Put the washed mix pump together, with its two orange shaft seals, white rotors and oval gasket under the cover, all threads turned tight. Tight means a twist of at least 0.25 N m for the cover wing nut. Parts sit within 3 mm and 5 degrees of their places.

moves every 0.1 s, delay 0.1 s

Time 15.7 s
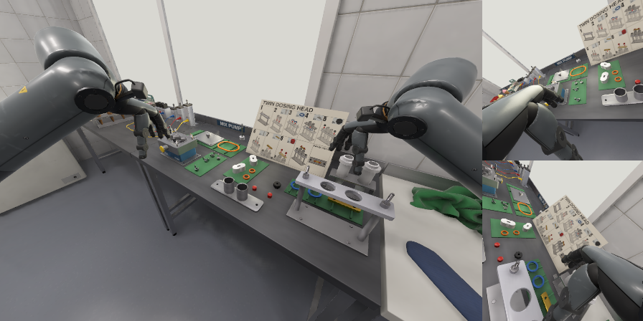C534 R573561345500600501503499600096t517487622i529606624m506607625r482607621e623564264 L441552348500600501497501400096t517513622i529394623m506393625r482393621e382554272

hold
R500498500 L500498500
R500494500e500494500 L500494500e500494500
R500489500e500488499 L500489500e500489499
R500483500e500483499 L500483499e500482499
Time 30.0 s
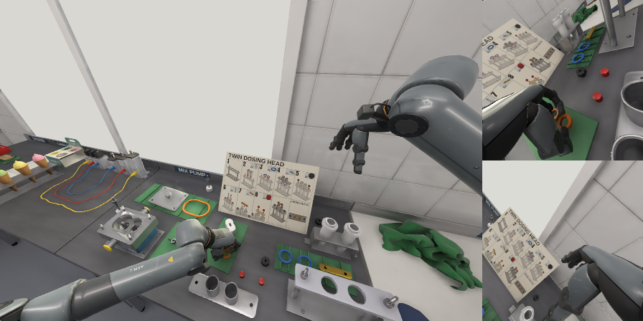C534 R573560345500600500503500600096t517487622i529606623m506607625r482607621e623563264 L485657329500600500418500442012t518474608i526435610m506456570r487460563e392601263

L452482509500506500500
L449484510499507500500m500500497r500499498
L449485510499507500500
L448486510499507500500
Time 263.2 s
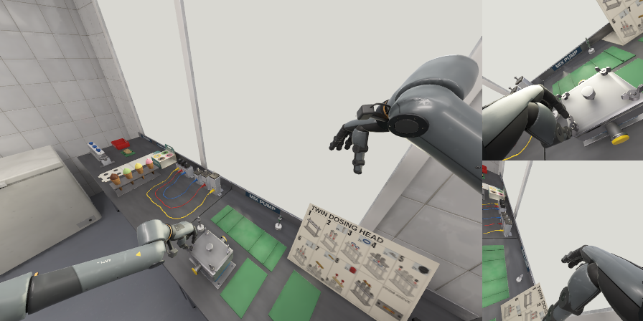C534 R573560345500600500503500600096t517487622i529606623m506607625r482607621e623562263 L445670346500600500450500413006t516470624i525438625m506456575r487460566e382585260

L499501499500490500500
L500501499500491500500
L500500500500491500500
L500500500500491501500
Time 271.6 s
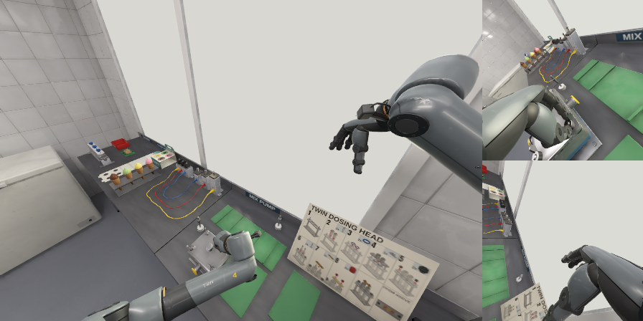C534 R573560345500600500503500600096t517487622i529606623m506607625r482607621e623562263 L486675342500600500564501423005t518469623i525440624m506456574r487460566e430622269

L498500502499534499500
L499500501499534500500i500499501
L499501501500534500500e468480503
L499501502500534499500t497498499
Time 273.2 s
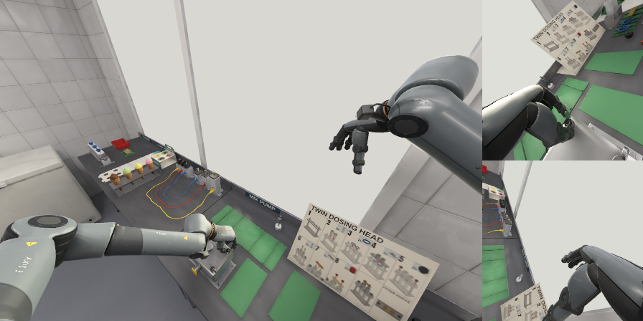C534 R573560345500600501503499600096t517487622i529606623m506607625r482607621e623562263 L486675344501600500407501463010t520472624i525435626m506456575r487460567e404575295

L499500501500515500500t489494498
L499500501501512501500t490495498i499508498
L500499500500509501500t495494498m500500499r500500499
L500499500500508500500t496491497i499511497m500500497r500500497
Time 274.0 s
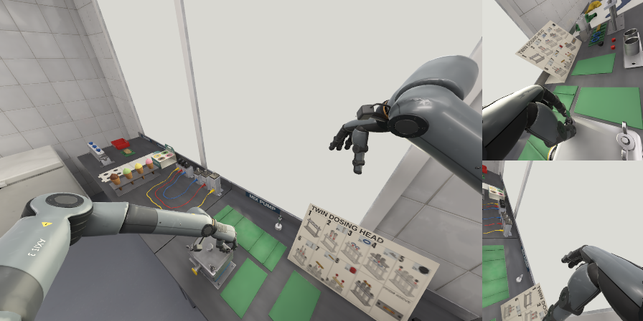C534 R573560345500600500503500600096t517487622i529606623m506607625r482607621e623562263 L487675344501600501401501486009t525470624i525434626m506456571r487459563e409571299

L501500498499508500500t493487496i499516495m500500497r500500497
L500500498500509500500m500500497r500500497
L500500498500509500500t492488497i499514496m500500497
L500500497500510501500t492489497i499513496m500500497r500499497
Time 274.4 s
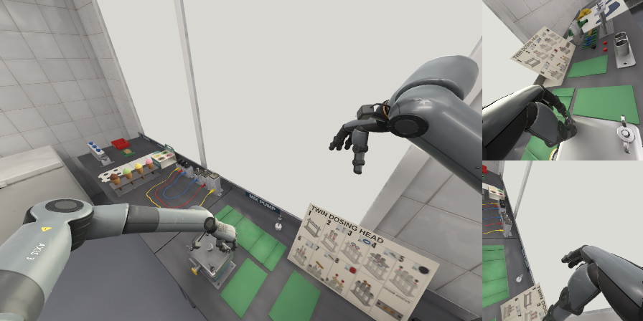C534 R573560345500600500503500600096t517487622i529606623m506607625r482607621e623562263 L487675344501600500400501495009t527471624i525434626m506456567r487459559e409574298

L500500497500512501500m500500497
L500500497499513500500i499513496
L499500497499514500500t491490497m500499498r500499499
L499500497499514500500
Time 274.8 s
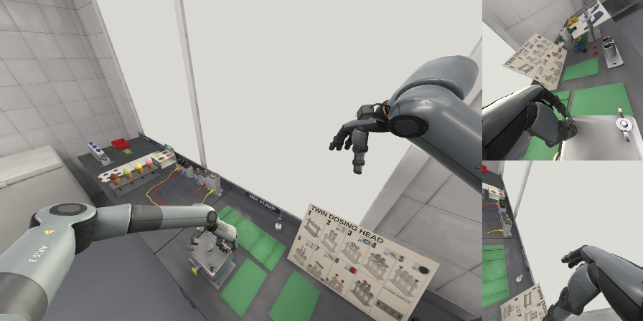C534 R573561345500600500503500600096t517487622i529606623m506607625r482607621e623562263 L487675344500600500400500509010t527471624i525434626m506456564r487458557e410577298

L499500496499514500500
L499499496500512500500t491488497i499515496r500499500
Lt491486496i499516495
Lt491485496
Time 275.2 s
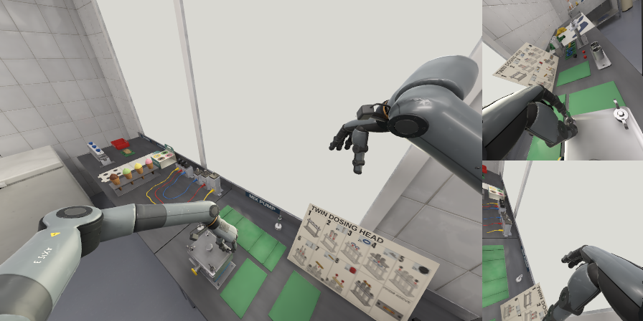C534 R573561345500600500503500600096t517487622i529606623m506607625r482607621e623562263 L487675344501600501403501522010t528471624i525434626m506455563r486457556e412579298

Lt491486496
hold
L498500496499496501500t490488497i499514496m500500501r500501501
L498500497498482501500t489494498i499509497m500501505r500502504
L497499498499475501500t490500500i500502499m500501510r500500506
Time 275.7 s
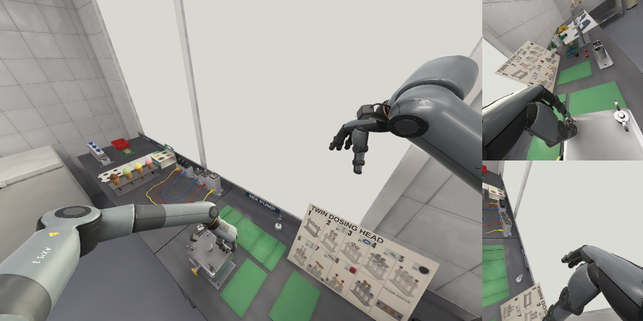C534 R573561345500600500503500600096t517487622i529606623m506607625r482607621e623562263 L487675344500600500401500515010t526471624i525434626m506455564r486458557e411579298

L498497498500477501500t492502500i500500499m500500508r500502508e493480502
L499495500500481501500t493503500m500500506r500501506e501473508
L499494501500482500500t495503500m500500503r500501504e501472507
L499493501500483500500t496502500e495486500
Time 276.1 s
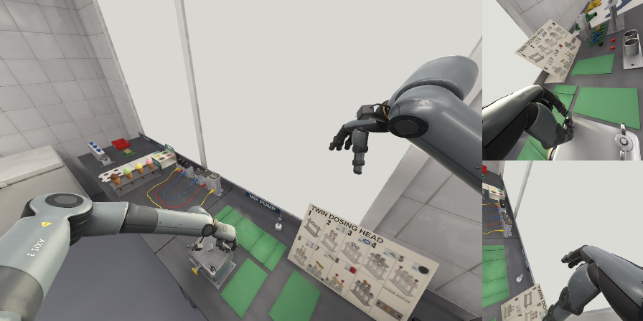C534 R573560345501600501503499600096t517487622i529606623m506607625r482607621e623562263 L486674344499600499402499481012t517473624i525434625m506456573r487460566e409570299

L502492498500484499500
L501492497500485499500
L498491498500486499500t501499500
L498489500500488500500t502499500
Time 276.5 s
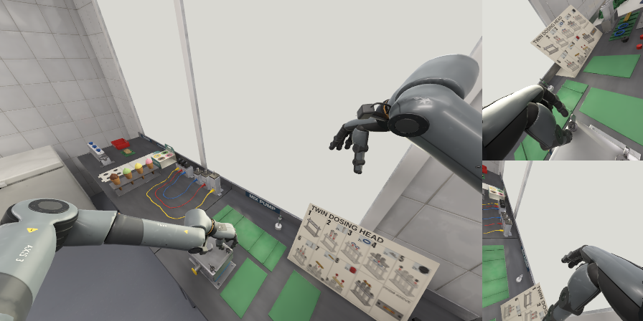C534 R573560345500600500503500600096t517487622i529606623m506607625r482607621e623562263 L487671343500600499409499459013t514474624i525434625m506456575r487459567e404571296

L500487501501489500500
L501484501501484500500
L501483500500477500500
L500483500500474500500
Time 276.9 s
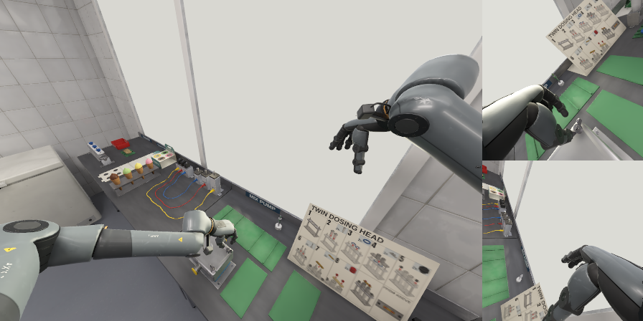C534 R573560345500600500503500600096t517487622i529606623m506607625r482607621e623562263 L486665343500600499420500440012t516474624i525434625m506456575r487459567e397577288

L499484500500475500500
L500491500500481500500
L500499500500488500500
hold
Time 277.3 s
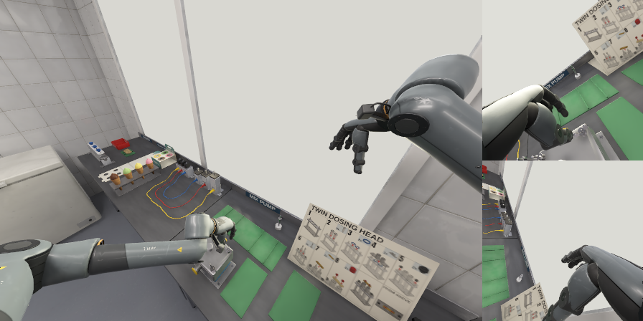C534 R573560345500600501503499600096t517487622i529606623m506607625r482607621e623562264 L486659344501600499444499417012t516474624i525434625m506456575r487459567e396585283

hold
L501500500501500500500
hold
L500500499500500500500
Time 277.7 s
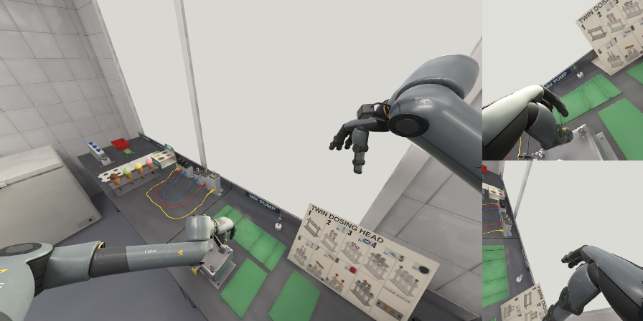C534 R573560345500600500503500600096t517487622i529606623m506607625r482607621e623562263 L486660344501600500446500416012t516474624i525434625m506456575r487459567e396586282

hold
Le501511493
Le502525484
Le505532479
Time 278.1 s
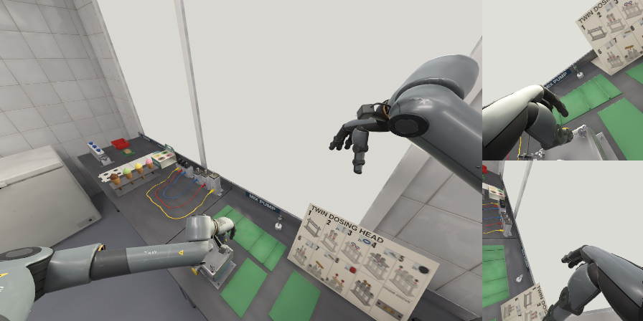C534 R573560345500600500503500600096t517487622i529606623m506607625r482607621e623562263 L486660344501600499446500416012t516474624i525434625m506456575r487459567e396588280

Le508534478
Le511534477
Le514534476
Le518533476
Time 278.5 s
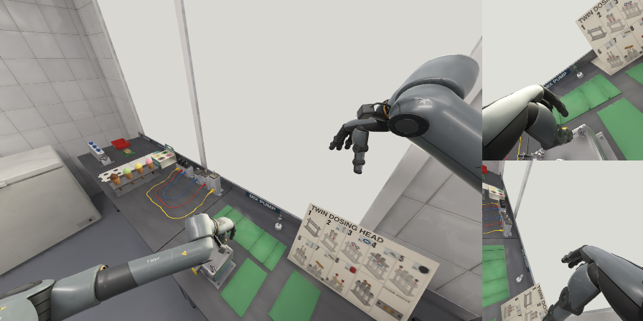C534 R573560345500600500503500600096t517487622i529606623m506607625r482607621e623562263 L486660344501600499446500416012t516474624i525434625m506456575r487459567e399602271

L500501499e520530477
Le514518486
hold
hold
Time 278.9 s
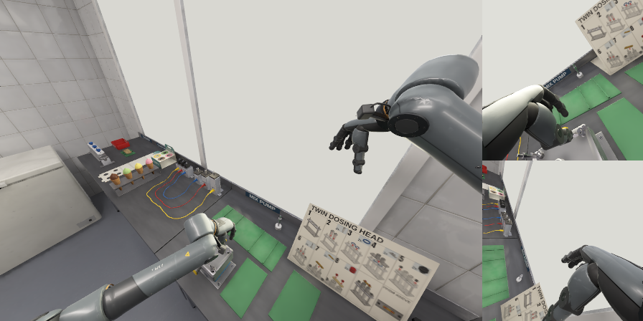C534 R573560345500600500503500600096t517487622i529606623m506607625r482607621e623562263 L486660344501600499446500416012t516474624i525434625m506456575r487459567e405614262

hold
L495501495500504500500t501496500i500503501
L489502489500510500500t501494499i500503499
L484502485500517500500t502484496i499513496m500500498r500500498
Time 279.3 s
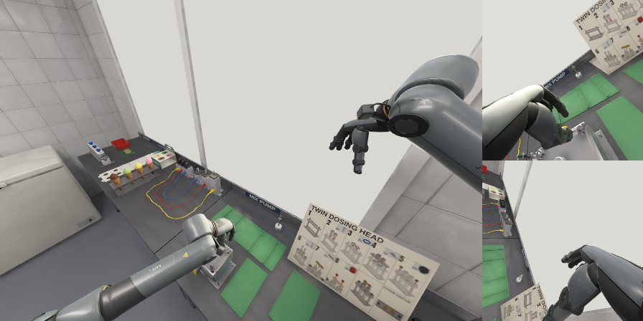C534 R573560345500600500503500600096t517487622i529606623m506607625r482607621e623562263 L485660342501600499442500418010t517472624i525436625m506456575r487459567e404613261

L480503481500523500500t500497499i499504499m500501500r500501500
L480506477500528500500t500493498i499509498m500500498r500500498
L482508475499529500500t499507502i500494502m500500501r500500501
L486510476499527500500
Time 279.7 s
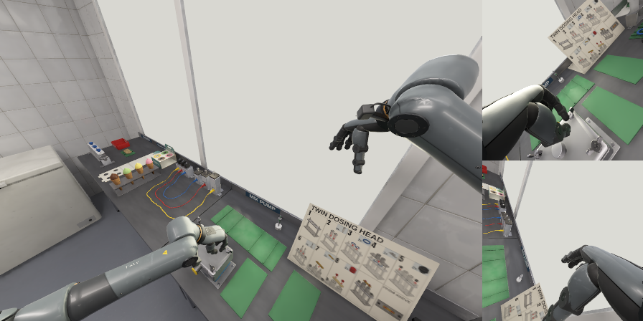C534 R573560345500600501503499600096t517487622i529606623m506607625r482607621e623562263 L477662333500600500417500444000t517463622i524445623m506456573r487460565e393604260

L490512479500524500500
L494514485500517500500m500500501
L497513491499510500500
L499508496
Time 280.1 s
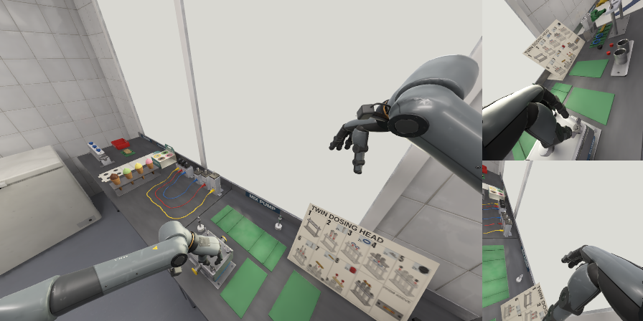C534 R573560345500600500503500600096t517487622i529606623m506607625r482607621e623562263 L473668326499600500404500471006t517469623i525438625m506456575r487460567e387595261

hold
L500500500500500500500
hold
L500500500
L499504500500501500500
L499510501500502500500
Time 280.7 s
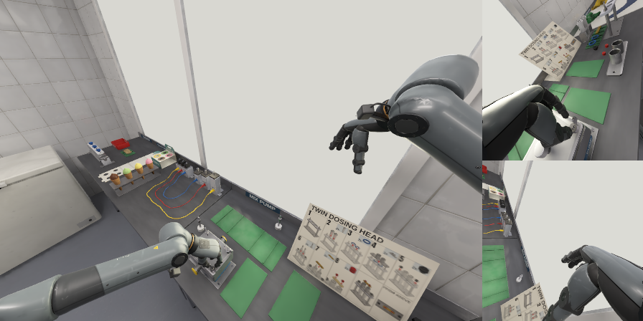C534 R573560345500600500503499600096t517487622i529606623m506607625r482607621e623562263 L473669325500600500404500473006t517469624i525438625m506456575r487460567e388595262

L500514501500500500500
L500514500500500499500
L500509499500512499500
L500504500500526500500
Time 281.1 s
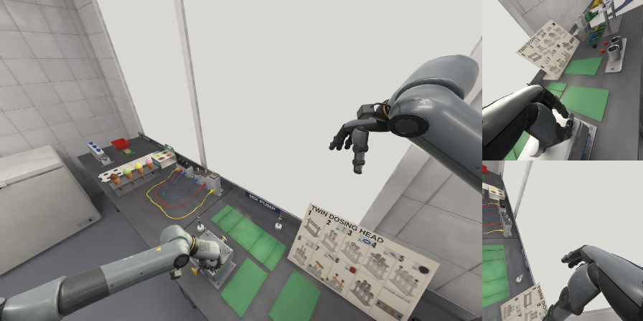C534 R573560345500600500503500600096t517487622i529606623m506607625r482607621e623562263 L473674325500600500403500474006t517470624i525438625m506456575r487460567e389597262

L501500501500534500500
L502499500500535500500
L502500499499535500500i500503500
L501500498499536500500t495497499
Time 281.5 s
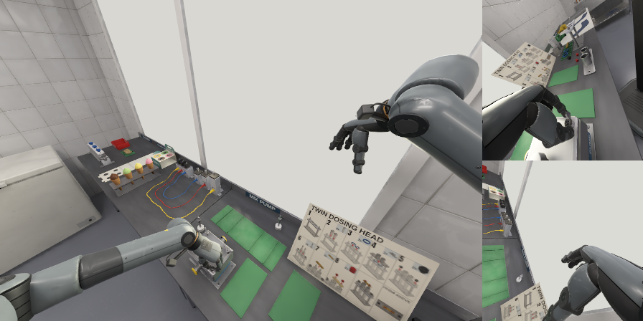C534 R573560345501600500503499600096t517487622i529606623m506607625r482607621e623562263 L473675326500600501402500517010t521472624i525435625m506456575r487460567e393595272

L500500496499537500500t492494499i499505499
L499499499500491500500t491489497i499509497m500500497r500500498
Lt490487497i499511497r500500497
Li499509497m500500497
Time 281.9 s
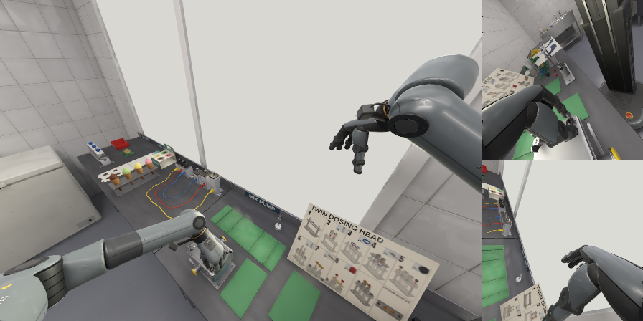C534 R573561345500600500503500600096t517487622i529606623m506607625r482607621e622562263 L473675325500600500406500535009t523472624i525437625m506456573r487460566e395595274

Lm500500497r500500497
Lm500500497r500500497
L501499500500497501500t497493498i500506498m500500499r500500499
L500499500500484501500t499498500i500501500m500500501r500500501
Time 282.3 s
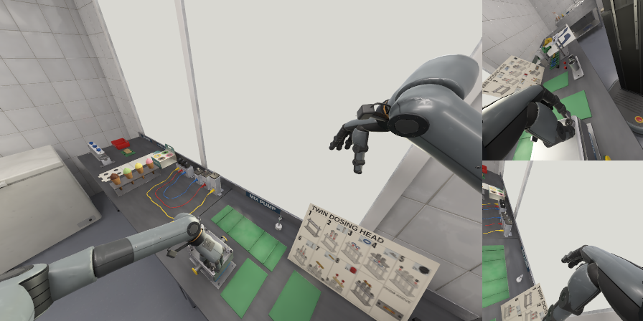C534 R573560345500600500503500600096t517487622i529606623m506607625r482607621e623562263 L474675325500600500406500533008t522471624i525436625m506456570r487460562e396595274

L499498500500472500500t500501500i500499500m500500502r500500502
L499496500500466500500t500502500i500497501
L499492500500468500500i500496501
L500488500501476500500t498502500i500498500m500500502r500500502
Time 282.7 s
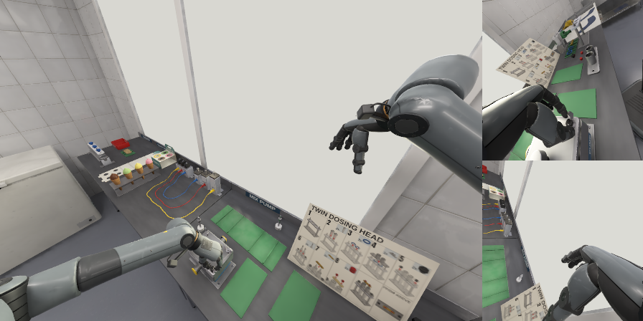C534 R573560345500600500503500600096t517487622i529606623m506607625r482607621e623562263 L473674326499600499400499498009t522472624i525436625m506456571r487460563e392595269

L500485501501483500500t497501500
L500483502500490500500t496500499m500500502r500500502
L499483504500491500500m500500502
L497487508500485500500r500500501
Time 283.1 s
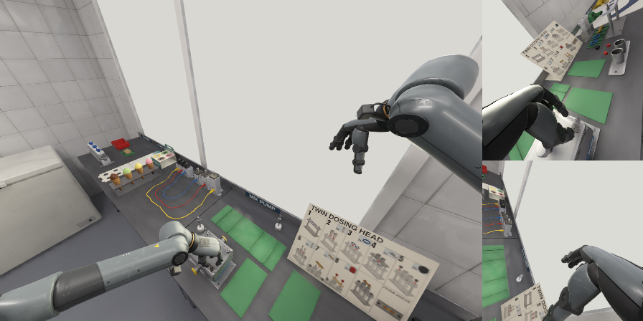C534 R573560345500600500503500600096t517487622i529606623m506607625r482607621e623562263 L473668326500600500404500471012t519473624i525434625m506456573r487460565e387594263

L496491513500478500500t499500500
L495495516500472500500
L494498517500468500500
L494500517500467501500
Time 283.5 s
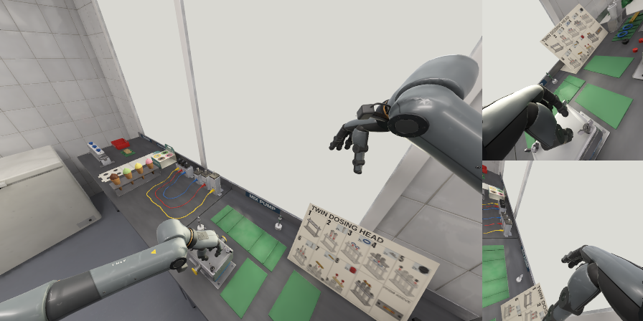C534 R573560345500600500503500600096t517487622i529606623m506607625r482607621e623562263 L471663332500600499421500439011t517473623i525434625m506456575r487460566e389600256

L494500517501467501500
L493501517501467501500
L493501516501467501500
L494501515500466501500
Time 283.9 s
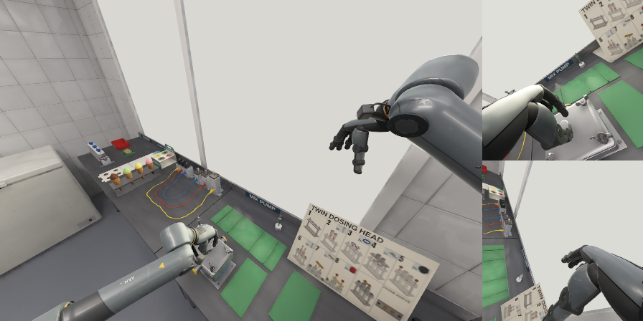C534 R573560345500600500503500600096t517487622i529606623m506607625r482607621e623562263 L469663339500600499454500411011t517473623i525434625m506456575r487460566e395609252

L494501515500466501500
L494502515500467501500e529519504
L494501515501467501500e529516508
L495501515501467501500e532515511
